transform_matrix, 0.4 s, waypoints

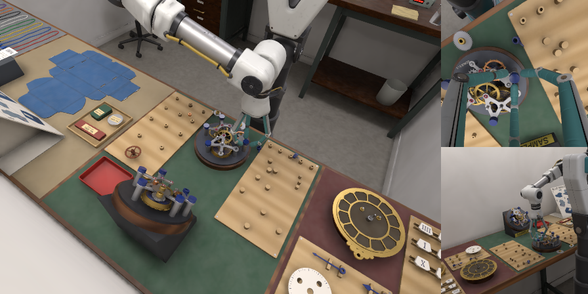R 331 42 939, 0 0 -100, 88 48 0, 26, tips 0 -20 200, 17 10 199, -17 9 200. Camera 827 175 1547, -56 -25 -79, -50 86 8
matrix: -0.479 0.878 0.000 0.331 0.878 0.479 0.004 0.042 0.004 0.002 -1.000 0.939; gripper: 0.026; thumb: 0.000 -0.020 0.200; index: 0.017 0.010 0.199; middle: -0.017 0.009 0.200

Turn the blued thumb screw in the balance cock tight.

matrix: -0.985 0.175 -0.003 0.331 0.175 0.985 -0.003 0.042 0.003 -0.003 -1.000 0.937; gripper: 0.018; thumb: 0.000 -0.015 0.200; index: 0.013 0.008 0.199; middle: -0.012 0.007 0.200
